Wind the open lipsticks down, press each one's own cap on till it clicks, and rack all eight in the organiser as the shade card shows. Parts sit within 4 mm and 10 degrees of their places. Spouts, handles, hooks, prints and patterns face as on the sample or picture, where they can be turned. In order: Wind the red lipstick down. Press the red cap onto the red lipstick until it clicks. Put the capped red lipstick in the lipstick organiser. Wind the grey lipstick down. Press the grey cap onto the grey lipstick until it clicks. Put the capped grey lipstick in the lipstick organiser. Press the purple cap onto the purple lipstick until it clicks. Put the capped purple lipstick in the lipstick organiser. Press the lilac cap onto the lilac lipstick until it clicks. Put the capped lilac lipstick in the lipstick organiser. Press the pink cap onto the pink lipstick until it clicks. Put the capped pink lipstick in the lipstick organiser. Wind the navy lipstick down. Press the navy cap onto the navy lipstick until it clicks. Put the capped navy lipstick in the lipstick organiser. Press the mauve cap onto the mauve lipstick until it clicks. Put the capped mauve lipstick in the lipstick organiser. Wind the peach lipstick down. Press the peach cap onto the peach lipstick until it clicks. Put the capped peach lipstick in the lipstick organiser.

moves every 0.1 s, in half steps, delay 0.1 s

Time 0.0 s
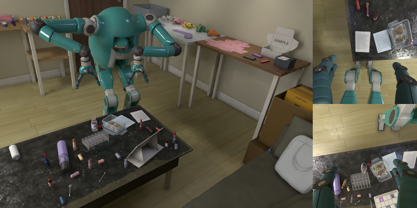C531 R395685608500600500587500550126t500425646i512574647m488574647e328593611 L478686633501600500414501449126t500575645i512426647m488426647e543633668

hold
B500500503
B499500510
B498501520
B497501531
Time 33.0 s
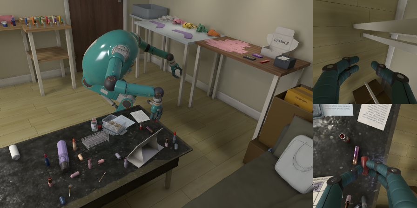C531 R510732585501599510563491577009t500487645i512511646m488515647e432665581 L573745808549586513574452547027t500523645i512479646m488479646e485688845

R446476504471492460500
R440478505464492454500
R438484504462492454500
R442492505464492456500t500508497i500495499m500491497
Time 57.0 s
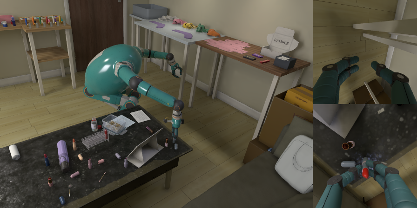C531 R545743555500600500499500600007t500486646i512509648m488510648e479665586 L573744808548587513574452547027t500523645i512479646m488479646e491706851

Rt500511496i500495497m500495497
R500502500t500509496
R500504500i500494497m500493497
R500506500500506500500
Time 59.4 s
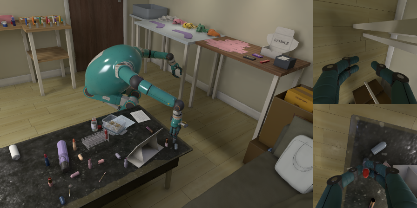C531 R545744556500600499423499436004t500488644i512509646m488510646e480663586 L573744808548587513574452547027t500523645i512479646m488479646e491706851

R502506498502608500500
R500506498502590500500
R500506500502554500500
hold
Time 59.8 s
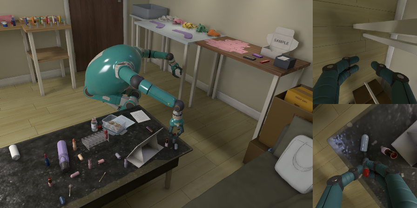C531 R546744555500600499400500494004t500488644i512509646m488510646e481663587 L573744808548587513574452547027t500523645i512479646m488479646e491706851

hold
hold
R500500500500488500500
R500494502500468500500
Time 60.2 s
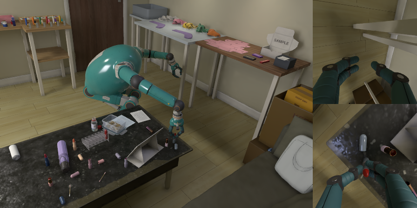C531 R546743555500600500400500492004t500488645i512509646m488510646e481663587 L573744808548587513574452547027t500523645i512479646m488479646e491706851

R500494502498434500500
R499496504498402498500
R497500504498386498500
R498500502498384500500
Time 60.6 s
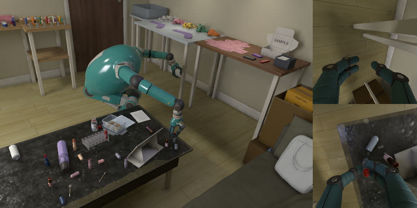C531 R545743556500600500426500432004t500488645i512509646m488510646e480663586 L573744808548587513574452547027t500523645i512479646m488479646e491706851

R498500500498382500500
R498500500498382498500
R496500499498384498500
R496500501498384498500
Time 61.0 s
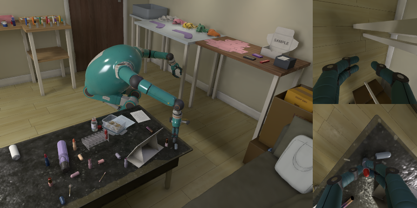C531 R545743556500600499506499400004t500488645i512509646m488510646e479663586 L573744808548587513574452547027t500523645i512479646m488479646e491706851

R496500499498382498500
R498500498498382498500
R498500498498382500500
R498502498498384500500
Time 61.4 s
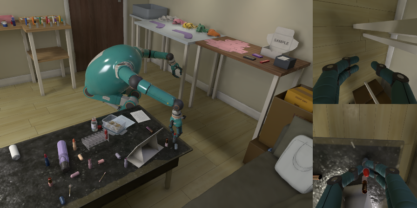C531 R544743556500600500581500442004t500488645i512509646m488510646e479663586 L573744808548587513574452547027t500523645i512479646m488479646e491706851

R498502498498382498500
R498500498498384498500
R500500498498384498500e498508498 Le500500500
R503500496498382498500
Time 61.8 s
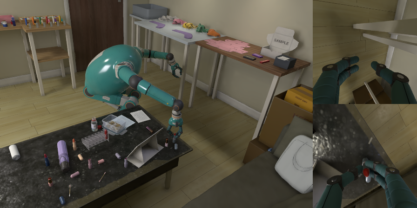C531 R544743555501600500596500527004t500488645i512509646m488510646e478663586 L573744808548587513574452547027t500523645i512479646m488479646e491706851

R501500496498382500500
R502498498498384498500
R502500498498384498500
R502502498496390497500
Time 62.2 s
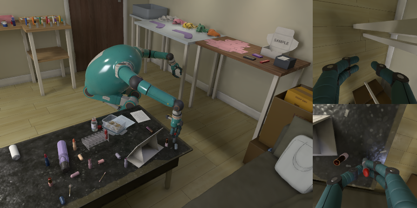C531 R544743555500600500540500592004t500488645i512509646m488510646e479664586 L573744808548587513574452547027t500523645i512479646m488479646e491706851

R502506498498420500500
R502510498498460500500
R500508500500518500500
R496506501502568500500
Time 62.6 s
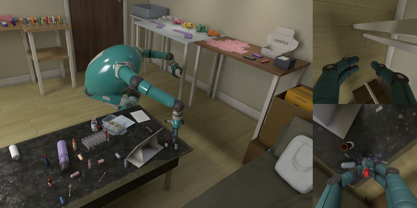C531 R545744555500600499512501599004t500488644i512509646m488510646e480664586 L573744808548587513574452547027t500523645i512479646m488479646e491706851

R498506502502598502500
R498506502502612502500
R498506502502618502500
R496506501502618502500
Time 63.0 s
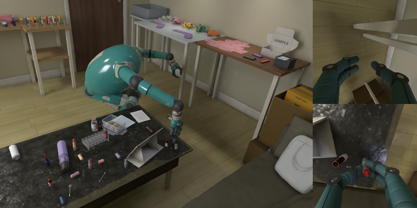C531 R544744555500600499579500561004t500489644i512509646m488510646e479663586 L573744808548587513574452547027t500523645i512479646m488479646e491706851

R497506504502620502500
R497506504504620503500e494504497
R499506504504620501500
R499506504502620502500
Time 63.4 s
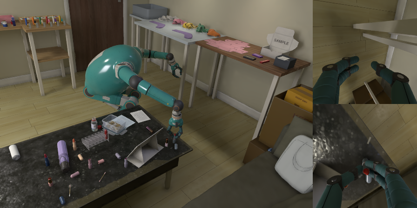C531 R544744555501600500597499478004t500489644i512509646m488510646e479664586 L573744808548587513574452547027t500523645i512479646m488479646e491707851

R499506504502620502500
R502506502502618502500
R502506502504620503500
R502506502504618503500
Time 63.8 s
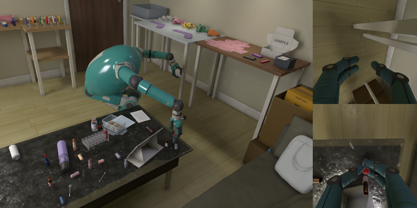C531 R545744556500600499544499410004t500489644i512509646m488510646e479663586 L573744808548587513574452547027t500523645i512479646m488479646e491707851

R502506502502618502500
R502506500502620502500
R502506500502620502500
R502506500502618502500e500504498
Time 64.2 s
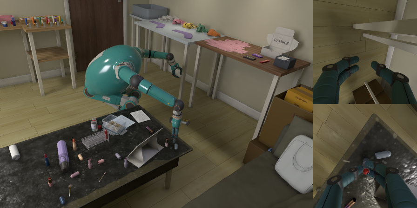C531 R545744556500600499458499409004t500489644i512509646m488510646e481662587 L573744808548587513574452547027t500523645i512479646m488479646e491707851

R502506500502618500500
R500506498504618501500
R500506498504608503500
R500506498502592502500
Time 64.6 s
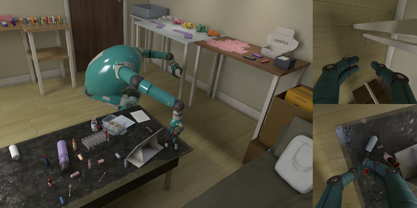C531 R546744555500600500404500472004t500488644i512509646m488510646e481663587 L573744808548587513574452547027t500523645i512479646m488479646e491707851

R500506500500556500500
hold
hold
hold
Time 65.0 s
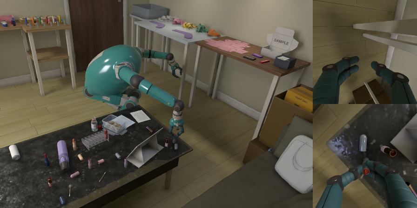C531 R546744555501600499400501495004t500488644i512509646m488510646e481663587 L573744808548587513574452547027t500523645i512479646m488479646e491707851

R500498502500488500500
R500494502500470500500
R500494502500436500500
R500496502498402500500
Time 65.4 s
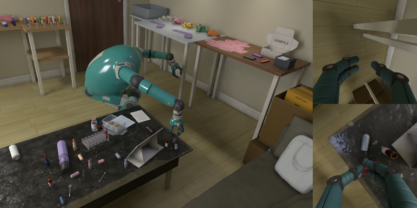C531 R546743556500600499405500469004t500488644i512509646m488510646e481662587 L573744808548587513574452547027t500523645i512479646m488479646e491707851

R500500502498386498500
R498500502498384498500
R498500502498384498500
R498500502498382498500
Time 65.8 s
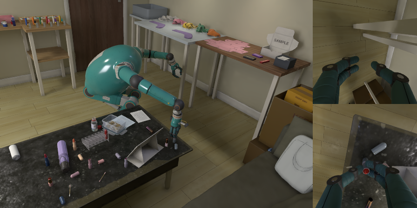C531 R545743556500600499463500407004t500488644i512509646m488510646e480662586 L573744808548587513574452547027t500523645i512479646m488479646e491707851

R496502501498382500500
R496500499498382500500
R496500499498384498500
R496500497498382498500
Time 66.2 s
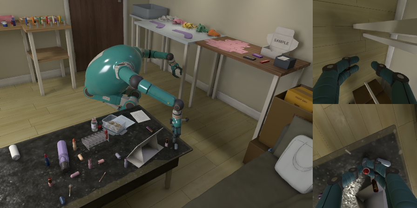C531 R544743556500600499548499412004t500488644i512509646m488510646e479662586 L573744808548587513574452547027t500523645i512479646m488479646e491707851

R498500498498382498500
R500500498498384498500t500507498i500493497
R498500498498384500500
R498500498498384500500
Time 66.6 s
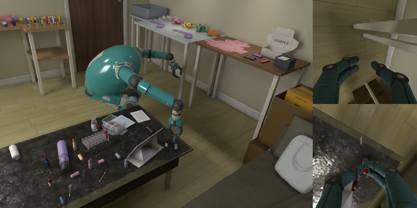C531 R544743555500600499598500482004t500488645i512509646m488510646e479663586 L573744808548587513574452547027t500523645i512479646m488479646e491707851

R501500496498382498500e498508498 Le498500500
R503500496498382498500
R501502496498384500500
R504500499498384498500
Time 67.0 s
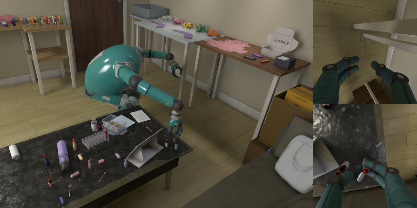C531 R544743555500600500575500566004t500488645i512509646m488510646e479664586 L573744808548587513574452547027t500523645i512479646m488479646e491707851

R502500498498384498500
R502500498498388498500
R502506500498418500500
R500510500498460500500
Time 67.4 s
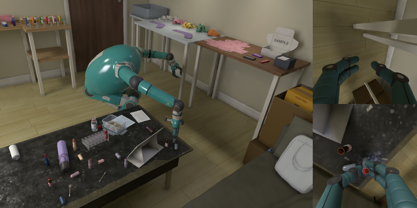C531 R545743555500600500508500600004t500488645i512509646m488510646e480664586 L573744808548587513574452547027t500523645i512479646m488479646e491707851

R500508500500518500500
R496508499502568500500
R496506499502598502500
R496506499502614502500
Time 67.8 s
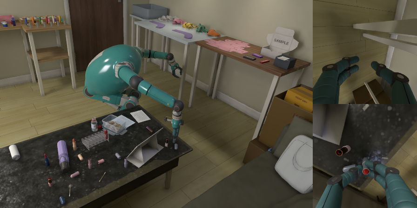C531 R545744555500600500545500589004t500488645i512508646m488510646e480664586 L573744808548587513574452547027t500523645i512479646m488479646e491707851

R498506502502618502500
R495506503502618502500
R497506504502618502500
R498506502504620503500e496504497
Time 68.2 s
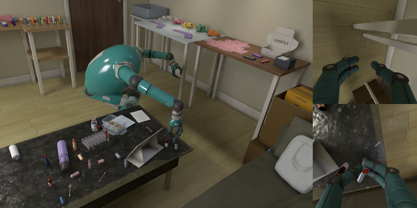C531 R544744555500600499598500522004t500488645i512508646m488510646e479663586 L573744808548587513574452547027t500523645i512479646m488479646e491707851

R499506504504620503500i500495498
R498506502502622502500
R500506502502620502500
R500506502502618502500
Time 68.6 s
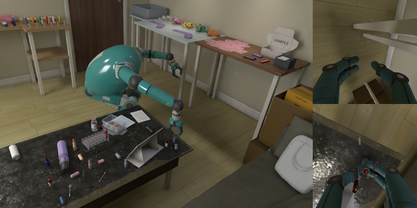C531 R544744556500600499578499438004t500488645i512508646m488510646e479663586 L573744808548587513574452547027t500523645i512479646m488479646e491707851

R502506502502618502500
R502506502502620502500
R502506500502620502500
R502506498502620502500
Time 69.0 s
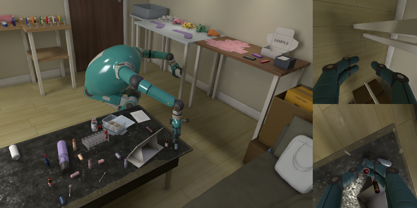C531 R545744556500600499502499400004t500488645i512508646m488510646e480663586 L573744808548587513574452547027t500523645i512479646m488479646e491707851

R502506498502620500500
R500506498502620500500e500506500 Le498500500
R500506498504620503500
R498506498504616503500
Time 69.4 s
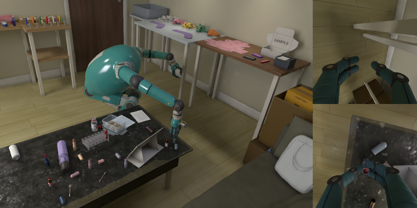C531 R546744556500600500423500436004t500488645i512508646m488510646e481663587 L573744808548586513574452547027t500523645i512479646m488479646e491707851

R500506498502608502500
R500506498502592502500
R500506498500554502500
R498506500500520500500
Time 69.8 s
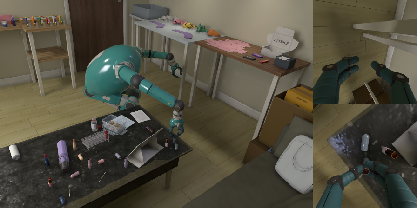C531 R546744555500600499400500493004t500488645i512508646m488510646e482662587 L573744808548587513574452547027t500523645i512479646m488479646e491707851

R498506500
hold
Rt500506498i500497499m500495499
R498502500t500502500i500499500m500498500
R498500500t500499500i500501500m500501500
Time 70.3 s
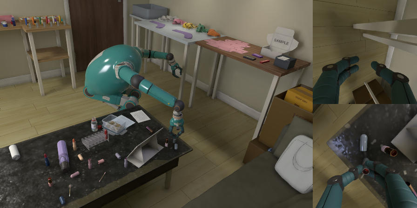C531 R546744555501600499400501495004t500488645i512508646m488510646e481662587 L573744808548587513574452547027t500523645i512479646m488479646e491707851

Rt500498500i500502500m500502500
Rt500497500i500503500m500503500
Rt500496500i500505500m500504500
Rt500491500i500513500m500510500
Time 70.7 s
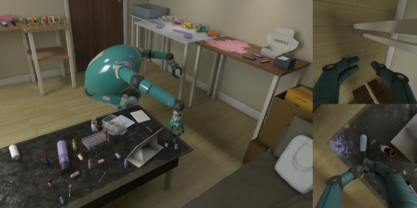C531 R546744555501600499400501495010t500485646i512511646m488513647e481662587 L573744808548587513574452547027t500523645i512479646m488479646e491707851

Rt500493500i500511500
Ri500507500m500506500
hold
R500498500
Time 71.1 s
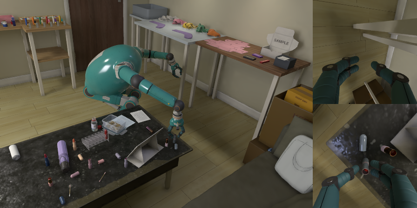C531 R546744555501600500400500496027t500478646i512522646m488521647e481662587 L573744808548587513574452547027t500523645i512479646m488479646e491707851

R500490500
R500478500500498500500
R500456500500490500500
R501438496498478502500
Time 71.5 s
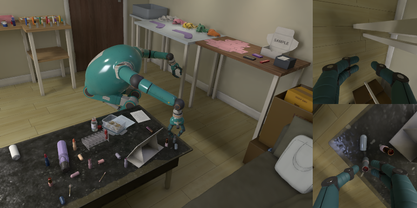C531 R546738555500600500400500493027t500477646i512522646m488522647e480661586 L573744808548587513574452547027t500523645i512479646m488479646e491707851

R502444492494456501500
R502464490494434501500
R502480488493424503500
R502488488491424504500
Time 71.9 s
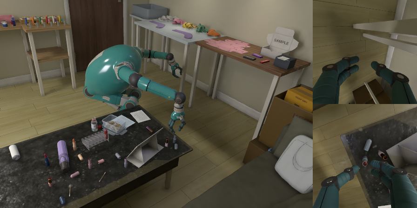C531 R546729553500600495413498450027t500477646i512522646m488522647e479659587 L573744808548587513574452547027t500523645i512479646m488479646e491707851

R500494488491424504500
R501498486491422504500
R503502486493424505500
R502504488493424507500
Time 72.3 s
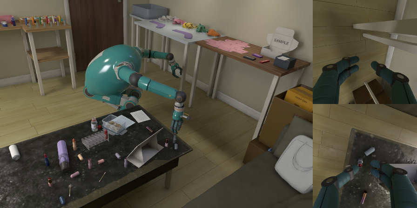C531 R547728550499599489455490411027t500477646i512522646m488522647e479659587 L573744808548587513574452547027t500523645i512479646m488479646e491707851

R502506488492424509500
R502508488492424509500
R503512486492424511500
R503514486491424513500
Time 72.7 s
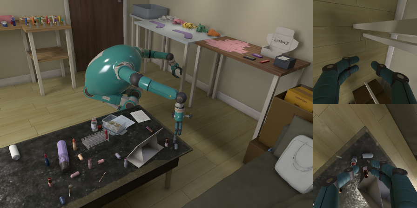C531 R547730547499599484512484402027t500477646i512522646m488522647e480659587 L573744808548587513574452547027t500523645i512479646m488479646e491707851

R502516488491424513500e505510497
R500518488493424513500
R500524488493424515500
R504528489493424517500
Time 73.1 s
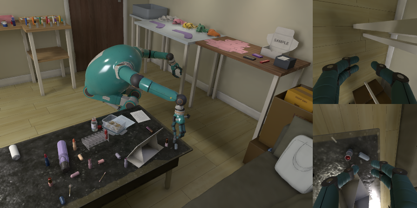C531 R547734544499598478566484426027t500477646i512522646m488522647e481661587 L573744808548587513574452547027t500523645i512479646m488479646e491707851

R502536488493428517500
R500544488493436515500
R502544492496454511500
R501536496497476506500
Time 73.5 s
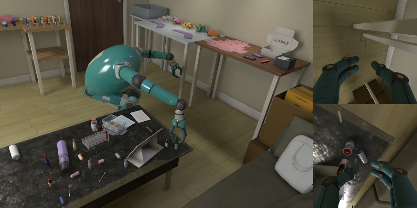C531 R548743542498596473593492465027t500477646i512522646m488522647e485663588 L573744808548587513574452547027t500523645i512479646m488479646e491707851

R500520498500490502500
R500506500
R500500502500500500500
hold
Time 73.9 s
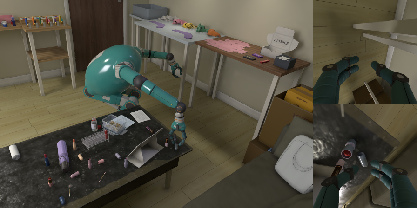C531 R548746542498596473595493469027t500477646i512522646m488522647e485664589 L573744808548587513574452547027t500523645i512479646m488479646e491707851

hold
R500514500t500498500i500501500m500502500
R500526500
R500528500m500501500
